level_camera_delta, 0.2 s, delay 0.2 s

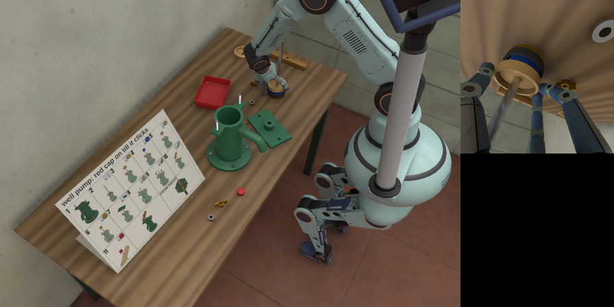R 150 1121 1196, 26 86 44, -85 -1 52, 52, tips 0 -82 145, 7 5 148, -10 6 147. Base. Camera 1897, 0 80 60, 100 0 0

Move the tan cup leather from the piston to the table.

R500500500500500500479t500525503i485490490m513492491
